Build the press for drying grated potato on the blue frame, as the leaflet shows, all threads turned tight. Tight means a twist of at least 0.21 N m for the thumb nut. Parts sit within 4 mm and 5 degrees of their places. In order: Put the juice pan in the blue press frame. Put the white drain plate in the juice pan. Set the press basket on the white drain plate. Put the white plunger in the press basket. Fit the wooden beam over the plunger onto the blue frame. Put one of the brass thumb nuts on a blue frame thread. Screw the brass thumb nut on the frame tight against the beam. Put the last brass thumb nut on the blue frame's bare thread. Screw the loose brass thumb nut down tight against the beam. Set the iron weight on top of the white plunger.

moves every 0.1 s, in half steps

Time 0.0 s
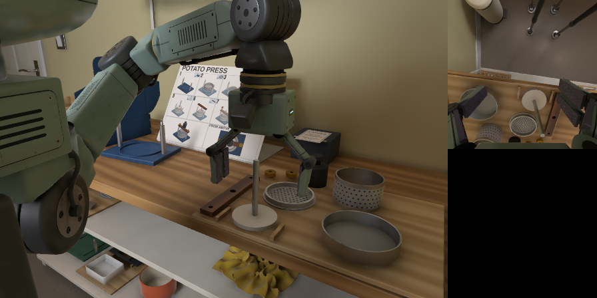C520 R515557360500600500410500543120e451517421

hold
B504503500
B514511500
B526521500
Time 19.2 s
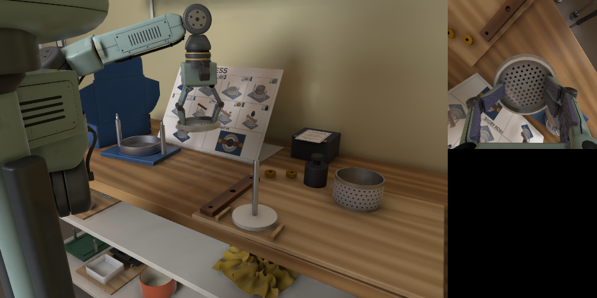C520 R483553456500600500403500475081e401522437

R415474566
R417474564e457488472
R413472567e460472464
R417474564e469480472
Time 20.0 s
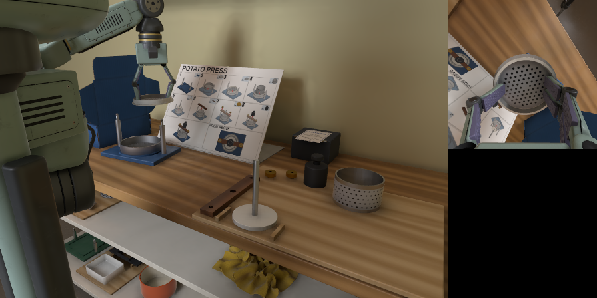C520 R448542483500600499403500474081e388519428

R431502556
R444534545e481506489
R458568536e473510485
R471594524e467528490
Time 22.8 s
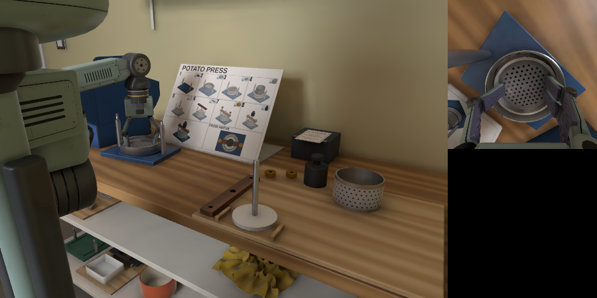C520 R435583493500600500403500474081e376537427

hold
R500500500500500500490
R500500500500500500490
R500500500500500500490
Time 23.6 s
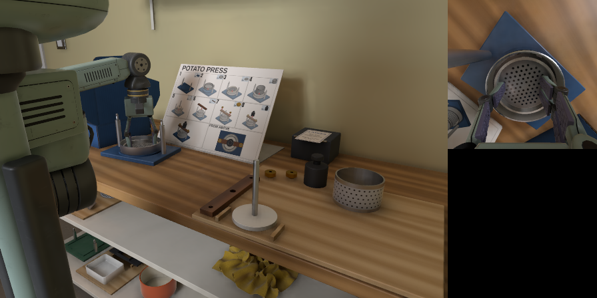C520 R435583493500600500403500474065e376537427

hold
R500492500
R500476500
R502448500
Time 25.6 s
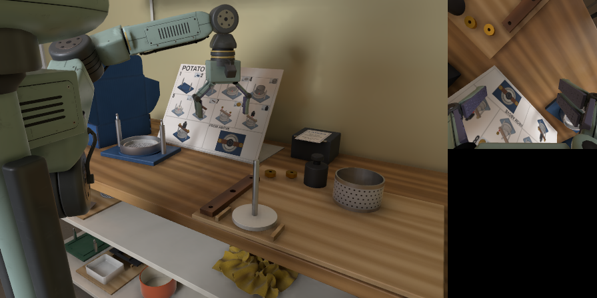C520 R502554463499600500404499474120e417515438

R595508443
R597508441
R595508441e581518514
R593508439e583524512
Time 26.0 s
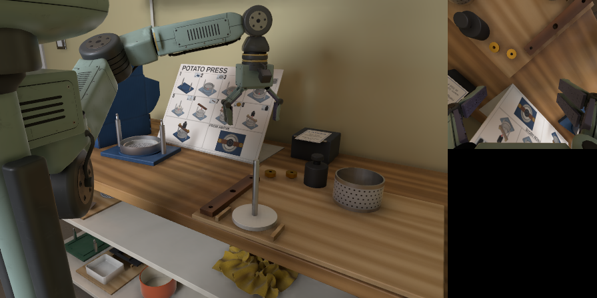C520 R522555451499600500404500474120e433514440

R595510435
R589510435
R591510431
R589510433
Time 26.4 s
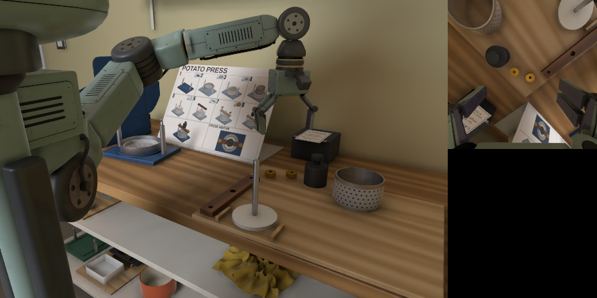C520 R541557437499600500404499474120e451516439

R589512431
R587512429
R584514428
R582516428
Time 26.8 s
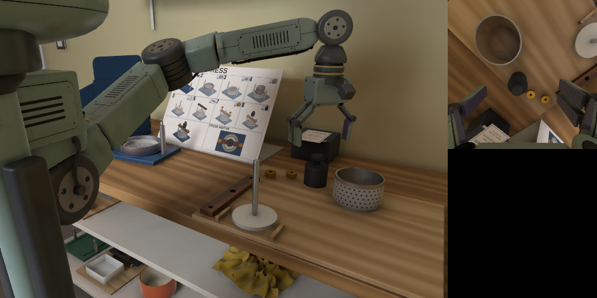C520 R559560422499600500404499474120e469517433

R582520426
R575526432
R563530441
R542532460
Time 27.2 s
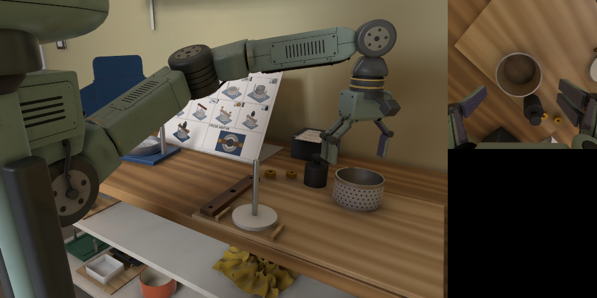C520 R573565408499600500403499474120e485520425

R521530481
R504522498
hold
hold
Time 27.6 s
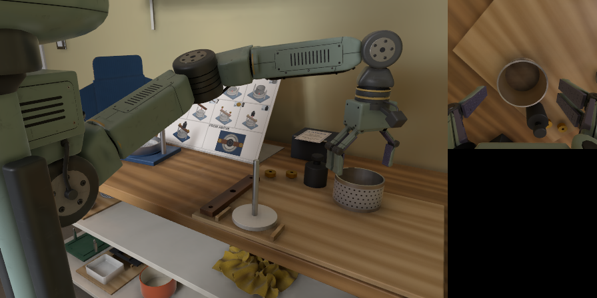C520 R575569407500600500403500474120e487522424

hold
R500512500
R500528500
R498542500
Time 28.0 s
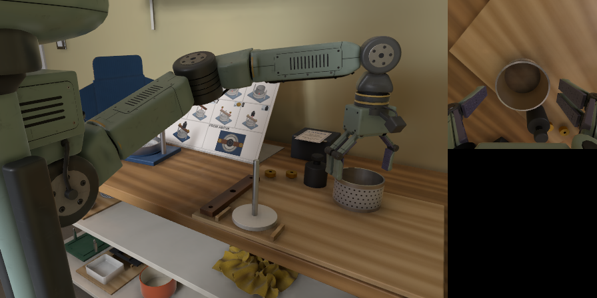C520 R575573407500600500403500474120e487523425

R498544500
R500532502
R500520502
R500508500
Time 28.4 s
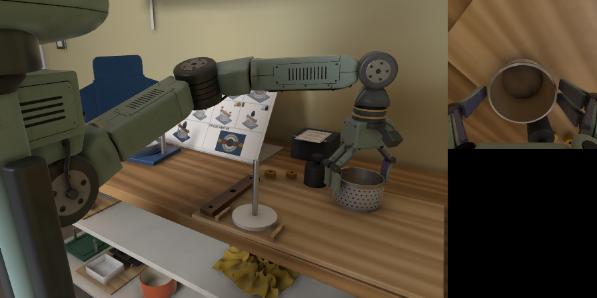C520 R575579407500600500403500474120e487527426

hold
hold
R500500500500500500469
hold
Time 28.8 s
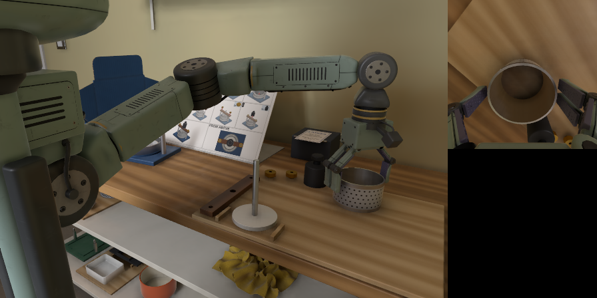C520 R574579407500600500403500474116e487527426

hold
hold
hold
hold
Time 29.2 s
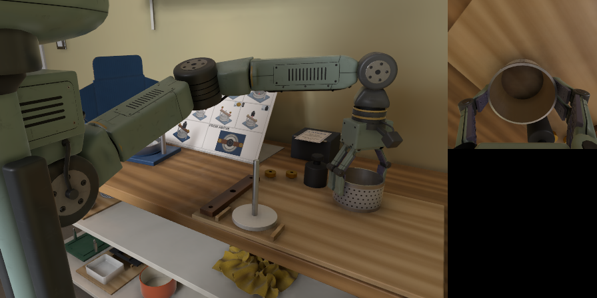C520 R574579407500600500403500474099e487527426

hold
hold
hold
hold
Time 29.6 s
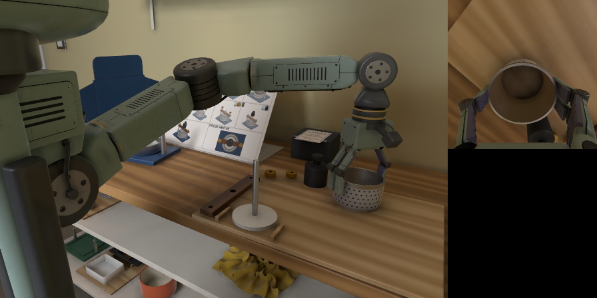C520 R574579407500600500403500474099e487527426

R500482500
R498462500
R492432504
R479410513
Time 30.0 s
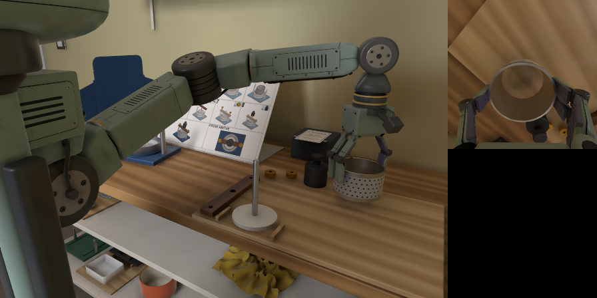C520 R573569408500600500403500474100e486524425

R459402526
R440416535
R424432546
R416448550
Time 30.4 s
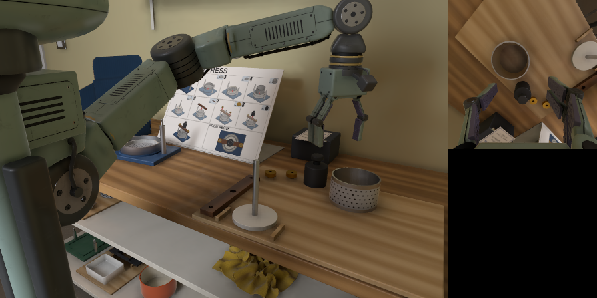C520 R560553416501600500404501474089e476515428

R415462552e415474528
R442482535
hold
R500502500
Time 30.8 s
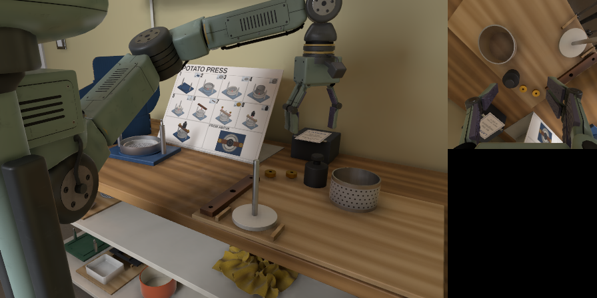C520 R551549422500600500403500474089e464511432

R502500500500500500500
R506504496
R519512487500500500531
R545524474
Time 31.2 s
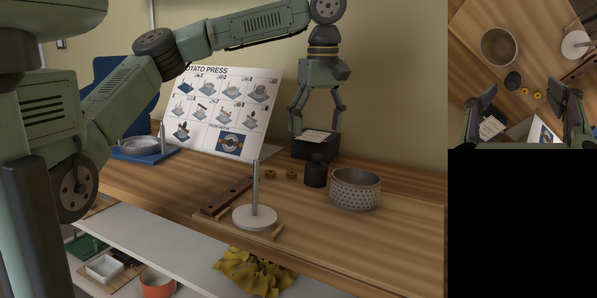C520 R553550420500600500403500474093e465512432

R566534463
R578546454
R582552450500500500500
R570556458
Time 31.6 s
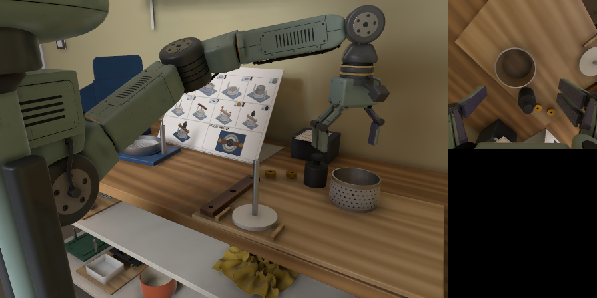C520 R569560410499600500403499474120e480517426

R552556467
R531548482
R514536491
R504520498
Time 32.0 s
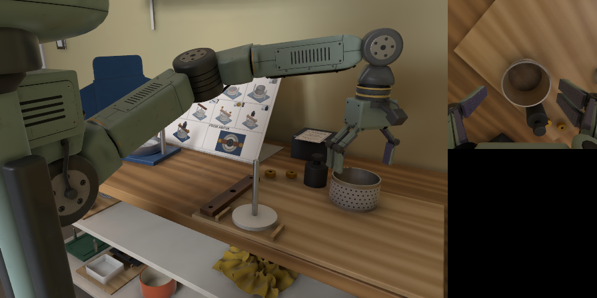C520 R575569407500600500403500474120e487522424

hold
R500500500
hold
hold
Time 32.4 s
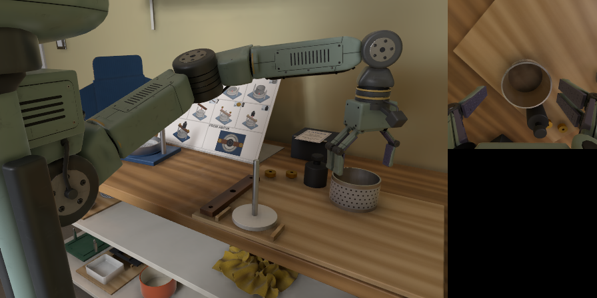C520 R575569407500600500403500474120e487522424

R494504500
R488508501
R488522501
R492536500
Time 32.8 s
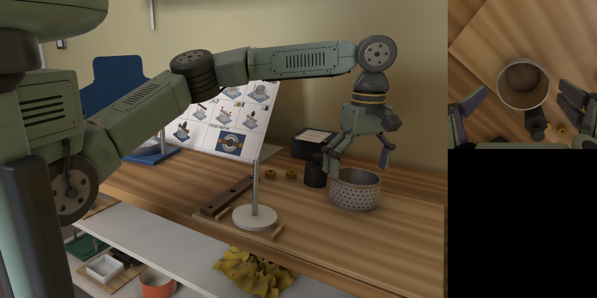C520 R573572407500600500403500474120e485523426

R496540500
R498532502
R500522502
R500514500
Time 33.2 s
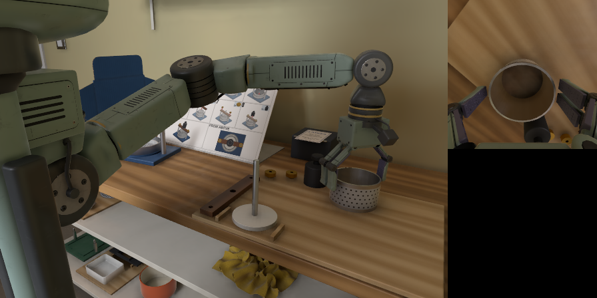C520 R573579407500600500403500474120e485526428

R500508500
hold
hold
R500500500500500500469
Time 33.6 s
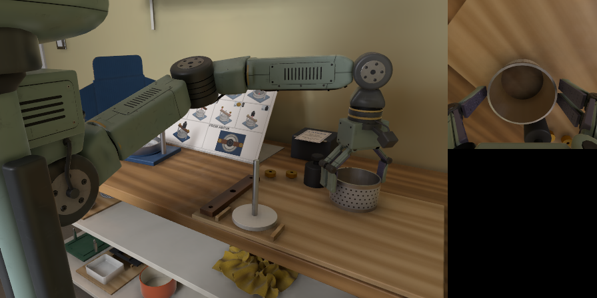C520 R573579407500600500403500474120e485526428

hold
hold
hold
hold
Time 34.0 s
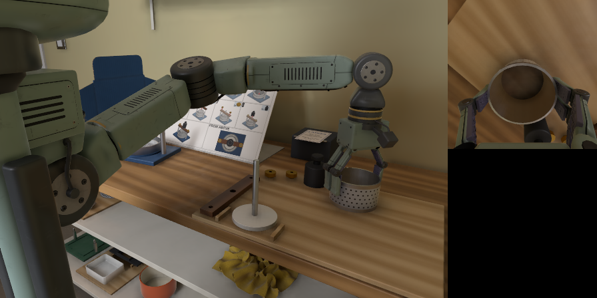C520 R573579407500600500403500474099e485526428

hold
hold
hold
hold
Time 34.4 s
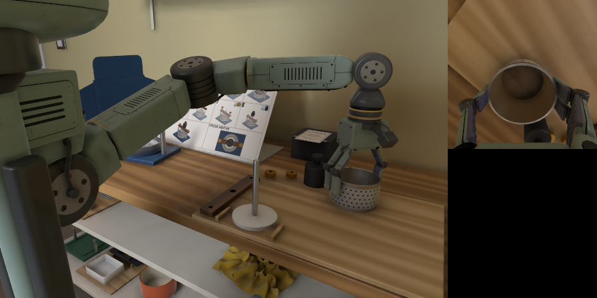C520 R573579407500600500403500474099e485526428

hold
R500484500
R500462500
R494430502
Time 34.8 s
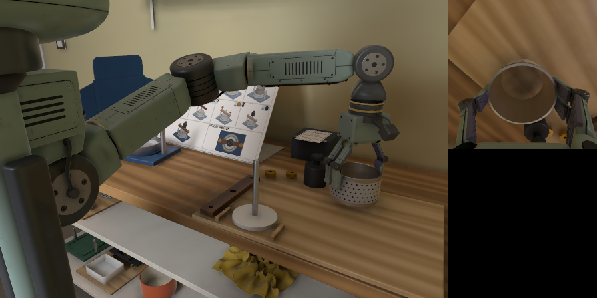C520 R572574407500600500403500474099e485525427

R484408509
R467398520
R451404531
R434420541
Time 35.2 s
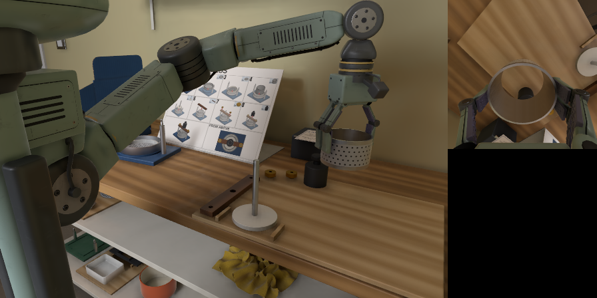C520 R565555412501600500403501474099e480516426

R422434548
R415452552
R409464557
R407476559e409486527
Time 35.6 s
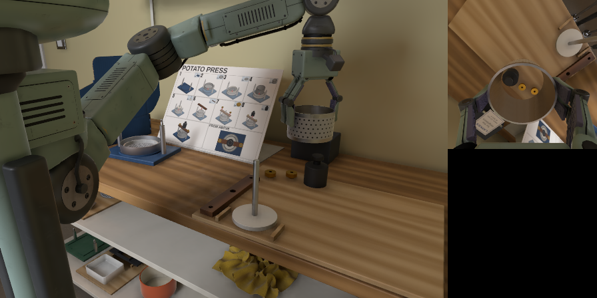C520 R547545423501600500403501474099e463511432

R405484559e407490523
R403490559
R403494559
R403496561
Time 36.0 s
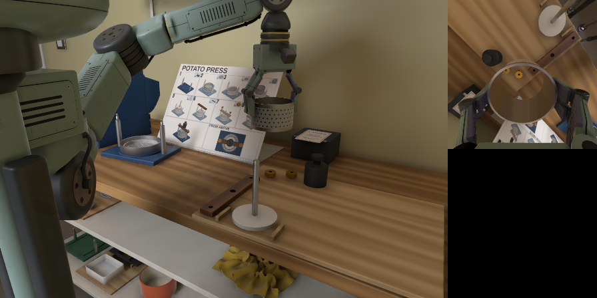C520 R527543436501600500403501474099e443510437

R403498559
R401498561
R403498561
R405496559
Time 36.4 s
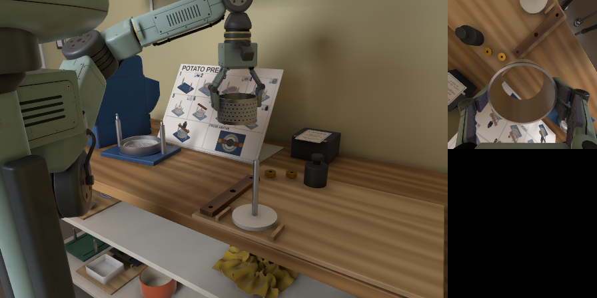C520 R507542448501600500403501474099e425513439

R403498559
R403496561
R403496559
R403496559e435510483
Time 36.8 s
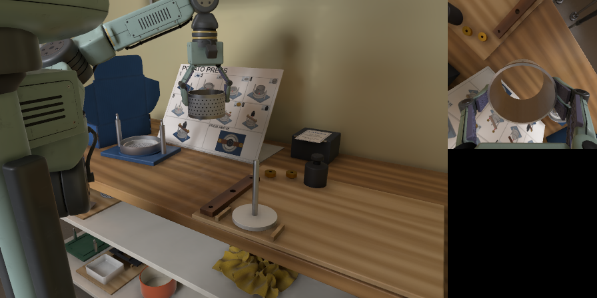C520 R486542461500600500403500474099e409517437

R403498559
R405496559
R405496559e446490471
R405496559e452484468
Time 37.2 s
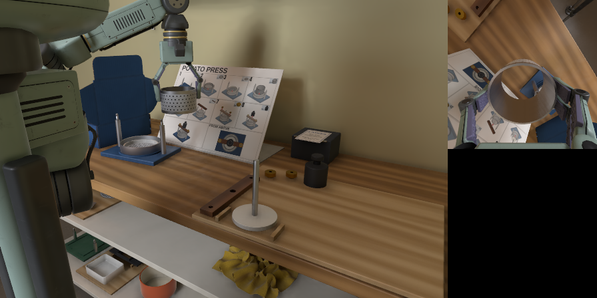C520 R466541473500600500403500474099e397518433

R405496559e459496474
R403498561
R403502559
R411518553e471504483
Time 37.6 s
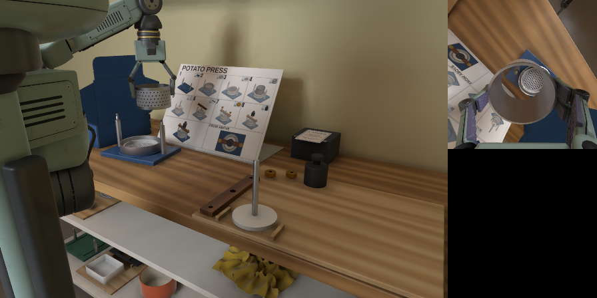C520 R446541486501600500403500474099e389519429

R422540548e471502481
R440568539e467518486
R459588526
R479592513
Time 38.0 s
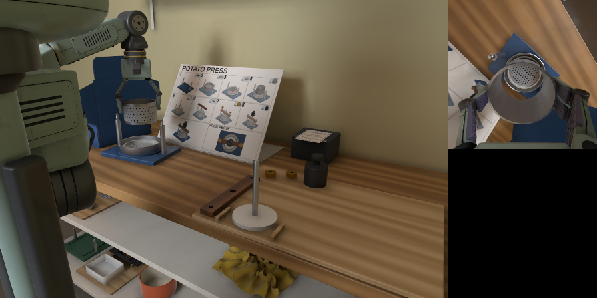C520 R435557493500600500403500474099e382523426

R490580507
R496558502
R498536500
R500516500
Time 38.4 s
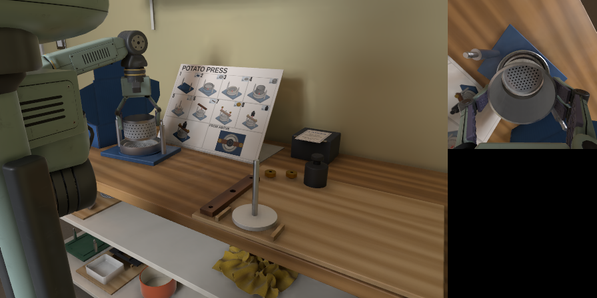C520 R434568493500600500403500474099e378530426

hold
hold
hold
R500510498
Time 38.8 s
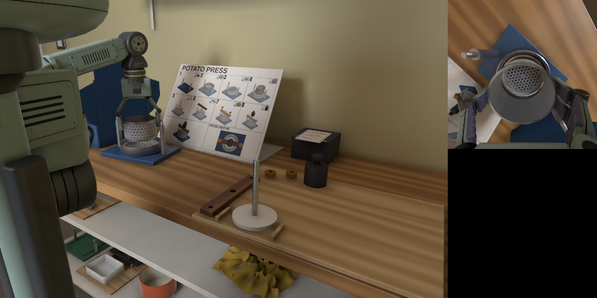C520 R434568494500600500403500474099e378530426

R498520496
R498526498
R498522500
R500520498
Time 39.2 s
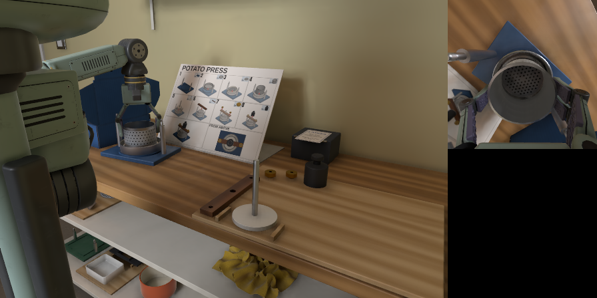C520 R434573493500600500403500474099e377533426

R500518498
R500516500
R500514500
hold
